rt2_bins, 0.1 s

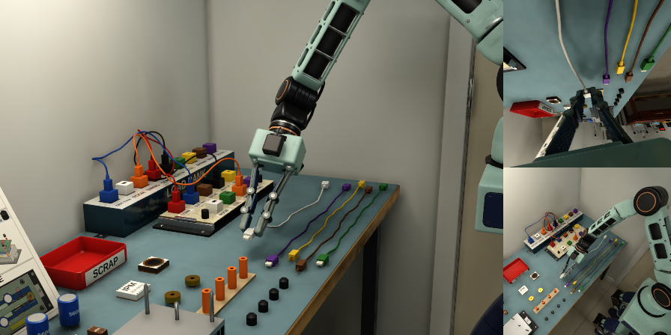R 491 154 63, 5 66 -75, -99 -7 -12, 16. Base. Camera 20 1166 479, 41 -87 -27, -91 -42 -1

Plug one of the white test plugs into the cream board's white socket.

0 126 124 143 118 111 138 255 128 128 128
